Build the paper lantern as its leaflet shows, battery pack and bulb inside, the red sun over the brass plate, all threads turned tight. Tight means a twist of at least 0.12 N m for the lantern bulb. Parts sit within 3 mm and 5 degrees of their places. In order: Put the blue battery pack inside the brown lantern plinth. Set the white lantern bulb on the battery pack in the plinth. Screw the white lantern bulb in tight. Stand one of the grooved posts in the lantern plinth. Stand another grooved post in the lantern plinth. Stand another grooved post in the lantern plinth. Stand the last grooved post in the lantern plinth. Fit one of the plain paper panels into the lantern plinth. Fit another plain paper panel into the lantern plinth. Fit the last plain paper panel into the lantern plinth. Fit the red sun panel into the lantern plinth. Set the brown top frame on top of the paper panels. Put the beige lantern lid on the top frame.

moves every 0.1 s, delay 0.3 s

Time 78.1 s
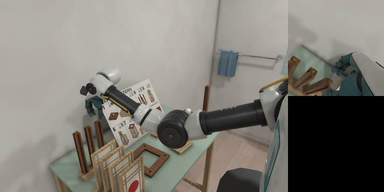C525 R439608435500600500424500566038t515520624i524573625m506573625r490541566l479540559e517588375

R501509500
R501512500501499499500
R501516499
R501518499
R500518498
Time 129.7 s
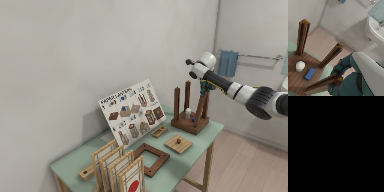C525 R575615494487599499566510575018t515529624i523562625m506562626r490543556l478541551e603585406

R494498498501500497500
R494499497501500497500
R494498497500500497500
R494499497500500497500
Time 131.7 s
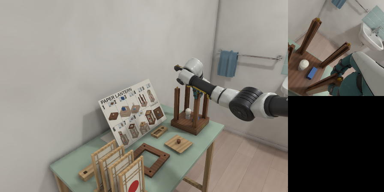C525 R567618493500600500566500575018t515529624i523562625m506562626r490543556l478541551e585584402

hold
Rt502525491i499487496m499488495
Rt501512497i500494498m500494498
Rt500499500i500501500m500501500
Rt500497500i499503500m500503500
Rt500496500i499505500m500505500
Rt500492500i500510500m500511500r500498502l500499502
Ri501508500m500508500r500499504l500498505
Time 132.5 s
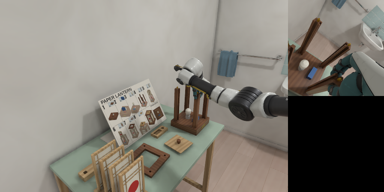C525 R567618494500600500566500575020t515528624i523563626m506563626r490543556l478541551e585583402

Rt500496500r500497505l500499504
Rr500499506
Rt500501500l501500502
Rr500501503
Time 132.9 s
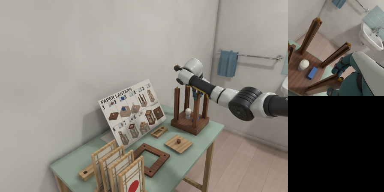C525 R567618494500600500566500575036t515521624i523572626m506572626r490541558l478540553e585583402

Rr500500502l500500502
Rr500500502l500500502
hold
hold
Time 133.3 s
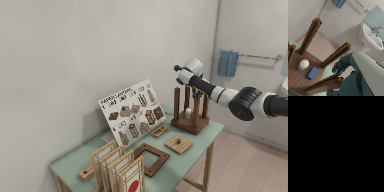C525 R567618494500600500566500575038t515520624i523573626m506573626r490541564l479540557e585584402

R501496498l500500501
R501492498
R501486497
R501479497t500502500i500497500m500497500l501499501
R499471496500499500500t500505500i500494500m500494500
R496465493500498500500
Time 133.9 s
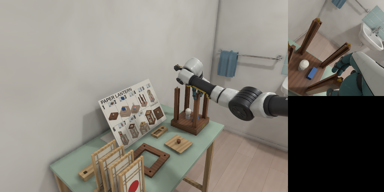C525 R567617494500600500566500575038t515521624i523573626m506573626r490540566l478540559e585583402

R484468483500494500500t500504500i500495500m500495500
R471479471500488500500i500499500m500499500
R459491462500484500500t501507498i500495499m500495498r500500499l500500499
R455497459500483500500t500501500i500498500m500498500r499500500l500501500
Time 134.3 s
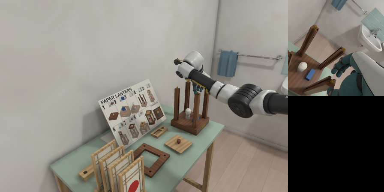C525 R566608493500600500566500576029t515524624i523568626m506568626r490540566l479539560e584581403

R454501459500483500500t501508498i500495498m500495498r500500499l500501499
R455502459500483500500t500497501i500501500m500501500
R455503460500482500500t500499501m500502500r500500501l500499500
R455504460500482500500r500500501l500499501
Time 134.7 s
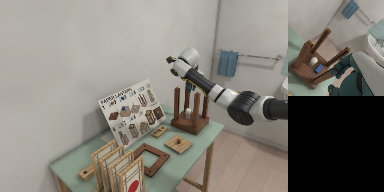C525 R552603481500600500551500586020t515529623i523564625m506564625r490540565l479539559e583588399

R455504461499483500500
R454504461499483500500
R454503462500483500500
R453504461500482501500
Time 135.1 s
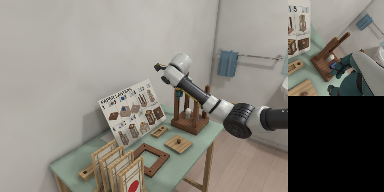C525 R534605466500600501529499596022t515528624i523565625m506565625r490540566l479539559e577595391

R454503461500482501500
R455503461500482500500
R454503461500481500500
R453503461500481500500
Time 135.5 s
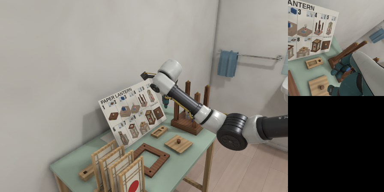C525 R516607451500600500506500600022t515528625i523565625m506565625r490540566l479539560e567599381

R453502461500481501500
R454502461500481501500
R454503460500481501500
R455502461500481500500
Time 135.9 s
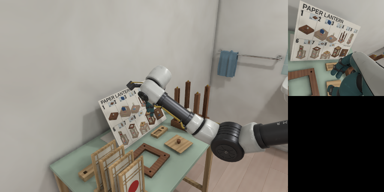C525 R498609437501600500481500598022t515528625i523565625m506565625r490540566l479539560e558599370

R455502460500481500500
R454502460500480501500
R456503461500481501500
R457504462500481501500
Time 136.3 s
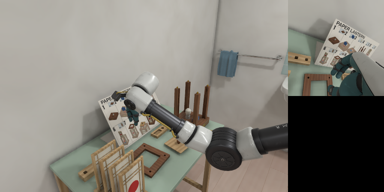C525 R480610422501600500457500590022t515528625i523565625m506565625r490540566l479539560e550597360

R464505466500484501500
R471506472500486501500
R480506481500491501500
R488506488500494500500
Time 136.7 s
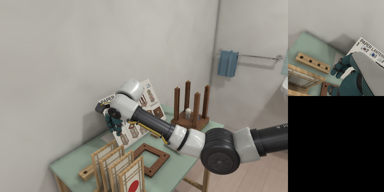C525 R462612407501600500435500576022t515528625i523565625m506565625r490540566l479539560e543591352

R495503495
hold
hold
hold
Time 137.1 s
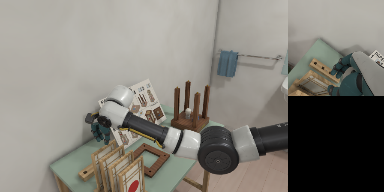C525 R452615399500600500425500566022t515528625i523565625m506565625r490540566l479539560e540587349

R502501498
R502503499500500501500
R501507499
R501508500
R501512499
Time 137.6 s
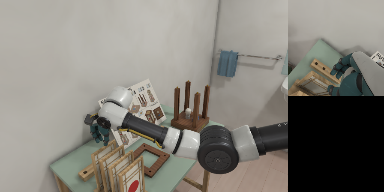C525 R452616399500600500425500566022t515528625i523565625m506565625r490540566l479539560e540587349

R501512499t500506500i500496500m500496500
R501510498
R501505498t500506500i500496500m500496500
Rt500505500i500496500m500496500
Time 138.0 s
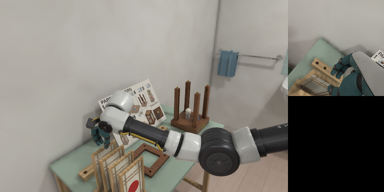C525 R452620399500600500425500566022t515528625i523565625m506565625r490540566l479539560e541589349

Rt500505500i500496500m500496500
R501498499t500505500i500496500m500495500
Rt500505500i500495500m500495500
Rt500502499i500499500m501500500
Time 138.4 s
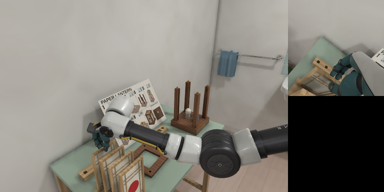C525 R452623399500600500425500566011t515535625i523560625m506561625r490540566l479539560e542590349

Rt500506498i500498499m500499499r500500499l500500499
Rt501511496i499497498m500497498r500500497l501500498
Rt501513496i499495498m499495498l501500497
Rt501512496m499495498r500500497
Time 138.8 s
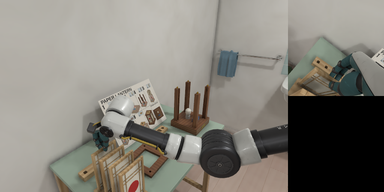C525 R452623399499600500425500566005t515537625i524557626m506557626r490540566l479539560e542590349

Ri499494498m499494497r500500497l501500497
Rr500500497
R501497498t501510497m500495498r500500497l501501498
R501494498r500500497l500500498
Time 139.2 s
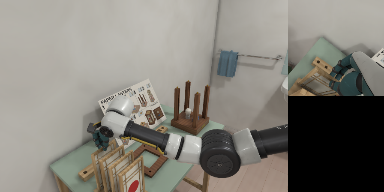C525 R452623399499600500425500566004t515539624i524558625m506558625r490540563l479539557e542590349

R500489498t501509497l500500498
R500483499i499495498r500501497l500500498
R501477499m500496498
R502472498l500501499
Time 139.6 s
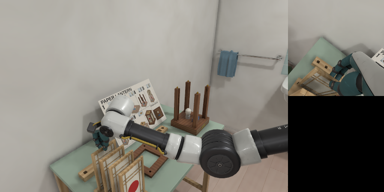C525 R452622399500600500425500566004t515539625i524557625m506558625r491540559l479539554e542590349

R502463498r499501499
R503454498l500501499
R503446499t501509497i499496499r499501499l500501499
R503442499
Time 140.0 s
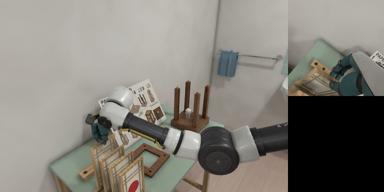C525 R452614399499600500425500566004t515539625i524557625m507558625r491541557l479540552e541588349

R502440500
R501439500
R502440499
R507439496
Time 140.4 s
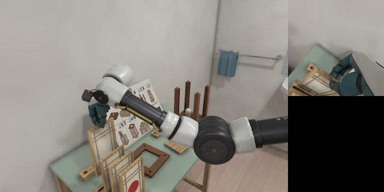C525 R453594399499600500425499566004t516539624i523558625m507558625r490542556l478541551e537580350

R514443492
R521449488
R525457486
R525466487
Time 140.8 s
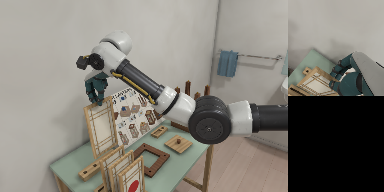C525 R454571399499600500425500566004t516539624i523558625m507558625r490542556l478541551e534566352

R520476489
R514485492
R508492495
hold
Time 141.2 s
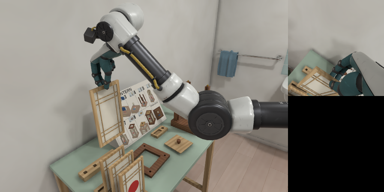C525 R463556395499600500425499566004t516539624i523558625m507558625r490542556l478541551e533562351

hold
R501498498
hold
hold
B500496498
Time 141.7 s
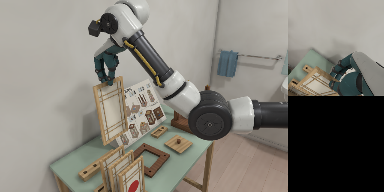C525 R466553394499600500425500566004t516539624i523558625m507558625r490542556l478541551e533561351

B500490494
B499482490
B499474485
B499467481
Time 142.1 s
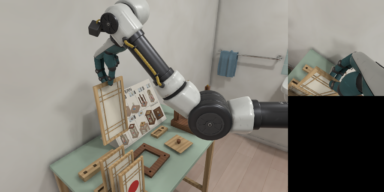C525 R466553394500600500425500566004t516539624i523558625m507558625r490542556l478541551e533561351

B499460477
B498455474
B497450472
B497446469
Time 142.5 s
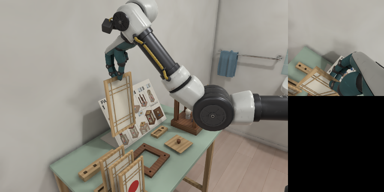C525 R474553407500600500427499569004t516539624i523558625m507558625r490542556l478541551e539561363

B497444468
B497442467
B497441466
B497442466
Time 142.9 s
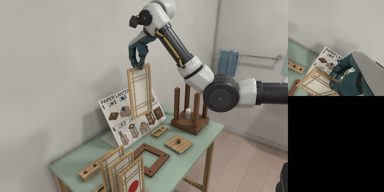C525 R492553435500600500433500574004t516539624i523558625m507558625r490542556l478541551e554561385

B497443467
B497445469
B497448470
B497453473
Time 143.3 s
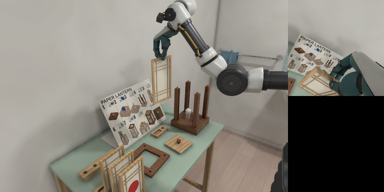C525 R518554467499600500440500580004t516539624i523558625m507558625r490542556l478541551e574561410

B498459477
B499465480
B499472484
B499479488
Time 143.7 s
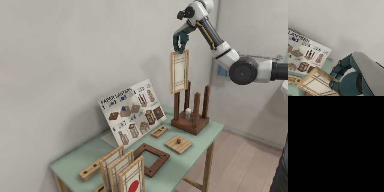C525 R542554493499600500447500585004t516539624i523558625m507558625r490542556l478541551e593561431

R499498497 B499487492
B500494496
hold
hold
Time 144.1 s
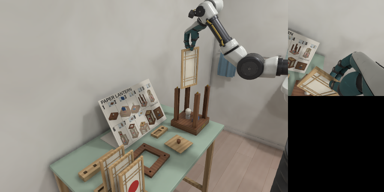C525 R557554506499600500452500587004t516539624i523558625m507558625r490542556l478541551e605561442

hold
hold
hold
hold
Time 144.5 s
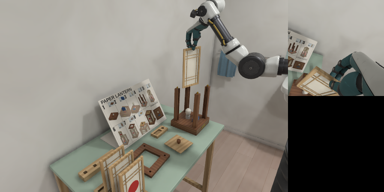C525 R558553507500600500452500588004t516539624i523558625m507558625r490542556l478541551e606561443

hold
hold
R501497498501499501500
R504496499503498502500
